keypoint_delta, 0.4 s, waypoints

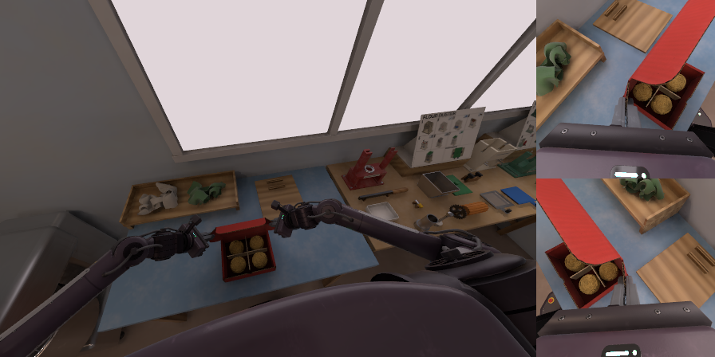R 19 679 326, -50 82 28, 34 -11 93, 2. L -225 677 272, 34 82 46, 69 11 -71, 2. Base. Head -16 50. Camera 862, 0 77 64, 100 0 0

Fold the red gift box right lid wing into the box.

R488511465512489546518489533 L525512470470489539470489525 B500500500
